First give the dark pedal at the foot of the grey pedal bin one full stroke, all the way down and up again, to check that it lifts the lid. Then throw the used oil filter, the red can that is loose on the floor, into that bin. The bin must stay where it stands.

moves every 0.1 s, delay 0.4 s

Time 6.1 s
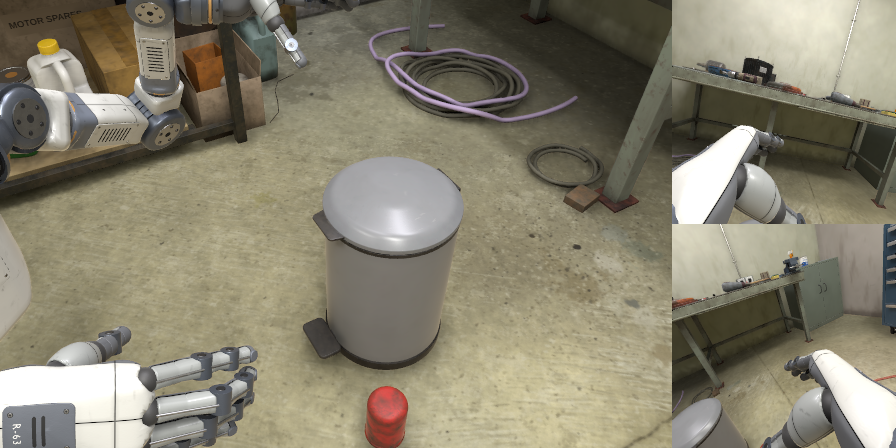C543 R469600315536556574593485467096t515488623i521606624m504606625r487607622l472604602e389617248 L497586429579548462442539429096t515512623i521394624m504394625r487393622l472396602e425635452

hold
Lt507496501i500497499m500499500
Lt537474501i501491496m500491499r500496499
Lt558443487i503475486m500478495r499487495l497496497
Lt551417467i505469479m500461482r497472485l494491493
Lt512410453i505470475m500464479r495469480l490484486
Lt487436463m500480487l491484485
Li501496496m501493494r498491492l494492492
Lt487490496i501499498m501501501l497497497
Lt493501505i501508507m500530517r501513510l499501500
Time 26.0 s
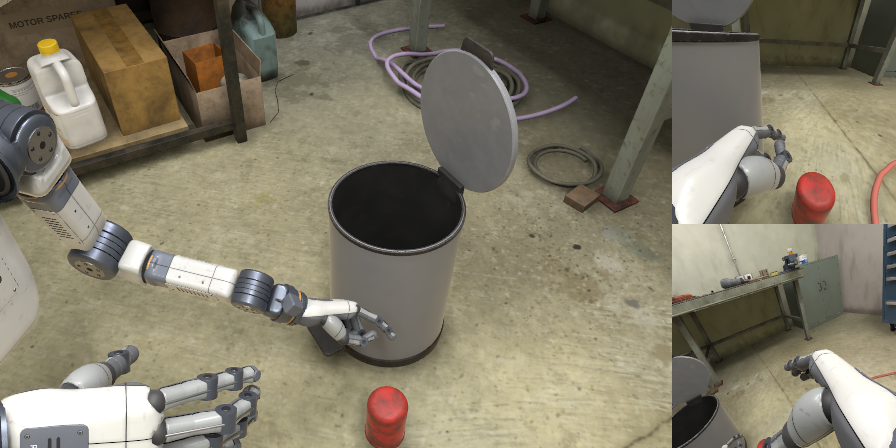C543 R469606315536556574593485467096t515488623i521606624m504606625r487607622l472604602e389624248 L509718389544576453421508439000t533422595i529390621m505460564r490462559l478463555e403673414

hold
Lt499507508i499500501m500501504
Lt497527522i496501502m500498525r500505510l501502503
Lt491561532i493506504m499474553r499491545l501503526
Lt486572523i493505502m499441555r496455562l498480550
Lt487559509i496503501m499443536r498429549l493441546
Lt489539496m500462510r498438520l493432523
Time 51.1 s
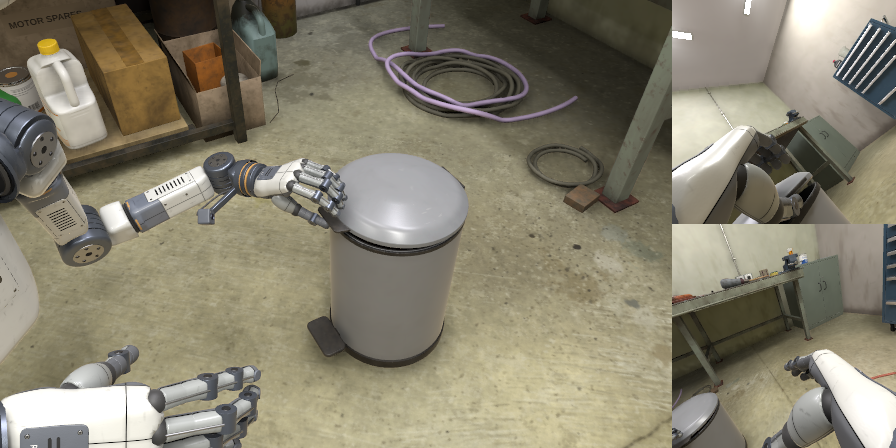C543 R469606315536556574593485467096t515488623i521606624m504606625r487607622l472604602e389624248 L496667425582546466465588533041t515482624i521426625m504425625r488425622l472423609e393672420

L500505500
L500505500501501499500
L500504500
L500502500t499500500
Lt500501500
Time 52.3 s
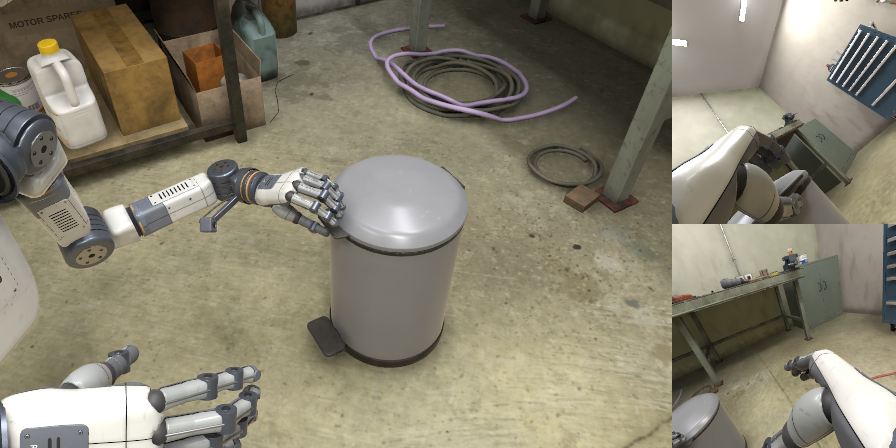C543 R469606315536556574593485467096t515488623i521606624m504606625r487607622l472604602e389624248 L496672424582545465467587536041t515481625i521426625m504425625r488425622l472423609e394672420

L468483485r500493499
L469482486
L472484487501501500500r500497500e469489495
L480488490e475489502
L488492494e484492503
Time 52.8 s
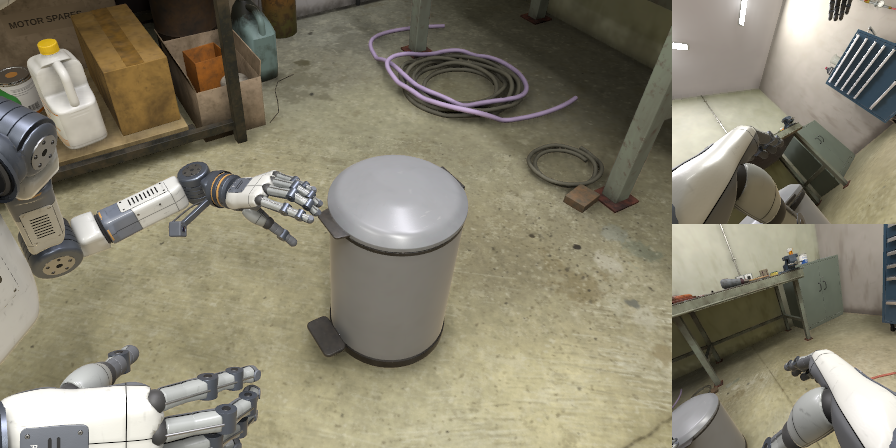C543 R469606315536556574593485467096t515488623i521606624m504606625r487607622l472604602e389624248 L481666417582545466467587536096t515512623i521394624m504394626r488396621l472398603e379671412

L495496497499500500500e493496502
hold
hold
hold
hold
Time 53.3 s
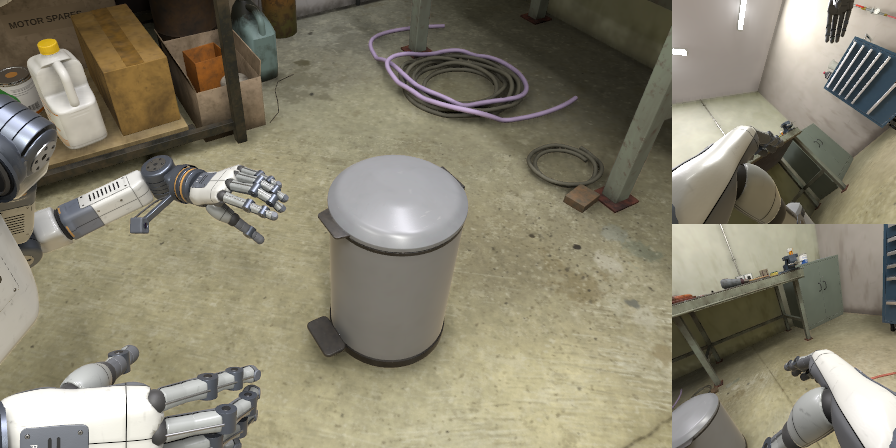C543 R469606315536556575593485467096t515488623i521606624m504606625r487607622l472604602e389624248 L472660413582546466467587537096t515513623i521394624m504394626r487393621l472398603e369667411

hold
hold
hold
hold
hold
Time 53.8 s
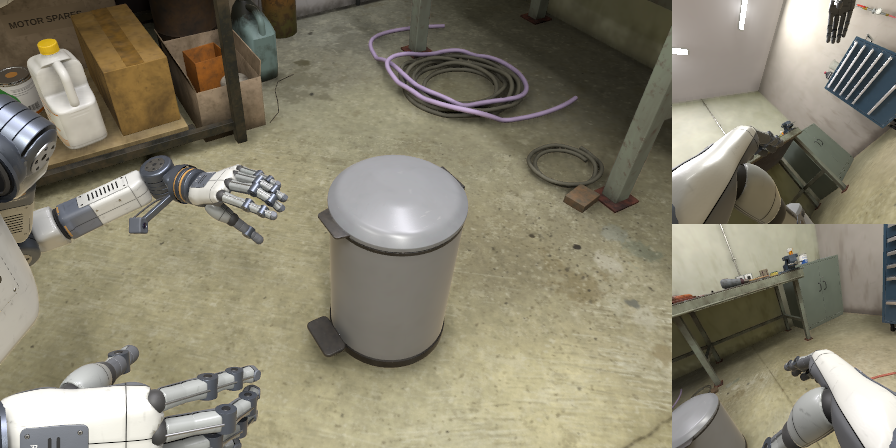C543 R469606315536556574593485467096t515488623i521606624m504606625r487607622l472604602e389624248 L472660413582545466467587536096t515513623i521394624m504394626r487393621l472398603e368667411

hold
hold
hold
hold
hold
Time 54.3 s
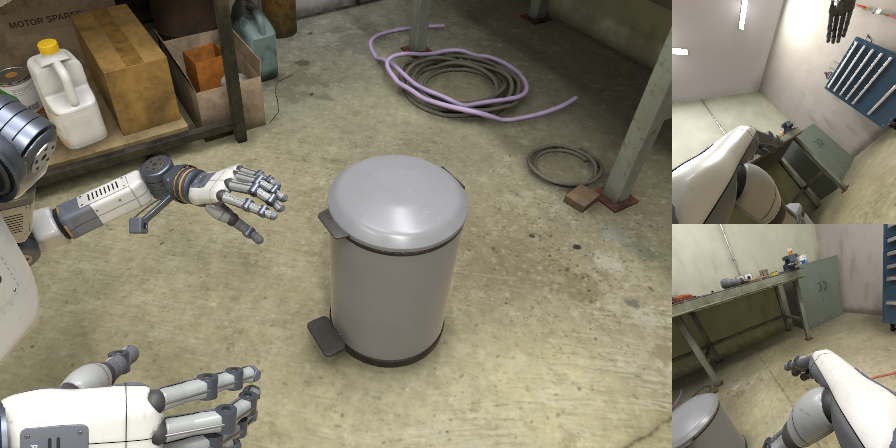C543 R469606315536556574593485467096t515488623i521606624m504606625r487607622l472604602e389624248 L472660413582545465467587536096t515513623i521394624m504394626r487393621l472398603e368667411

done
